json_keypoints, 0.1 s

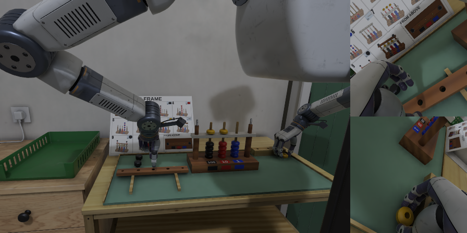R 495 -325 25, 0 0 -100, -1 100 0, 27, tips 15 23 124, 24 65 126, 6 66 125, -10 41 65, -21 39 59. L 401 287 76, 0 0 -100, -100 -1 0, 46, tips 15 -16 124, 23 -77 125, 6 -77 125, -10 -41 66, -21 -39 60. Base. Camera -254 295 411, 96 -13 -25, -13 -99 2
{"right": {"points": [495.4, -325.1, 145.2, 495.2, -349.1, 25.3, 494.9, -301.8, 25.2], "thumb": [14.9, 23.2, 124.2], "index": [24.0, 64.7, 125.7], "middle": [6.5, 66.5, 125.1], "ring": [-9.7, 40.5, 64.9], "little": [-21.5, 39.1, 58.7]}, "left": {"points": [400.8, 286.8, 195.6, 367.8, 286.4, 75.5, 434.1, 286.9, 75.6], "thumb": [15.1, -15.9, 124.4], "index": [23.3, -77.1, 125.1], "middle": [6.1, -77.2, 124.8], "ring": [-9.9, -40.7, 65.7], "little": [-21.4, -39.4, 59.7]}, "base": [0.0, 0.0, 0.000]}

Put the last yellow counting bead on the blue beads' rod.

{"right": {"points": [495.3, -324.7, 144.5, 495.0, -340.8, 24.6, 494.8, -309.1, 24.5], "thumb": [15.8, 37.2, 121.5], "index": [23.1, 58.8, 124.1], "middle": [6.4, 61.7, 123.9], "ring": [-9.7, 40.5, 62.1], "little": [-20.4, 39.1, 56.3]}, "left": {"points": [400.7, 287.1, 195.4, 367.7, 286.7, 75.4, 434.0, 287.1, 75.5], "thumb": [15.2, -15.9, 124.4], "little": [-20.8, -39.5, 59.0]}, "base": [0.0, -0.1, 0.000]}
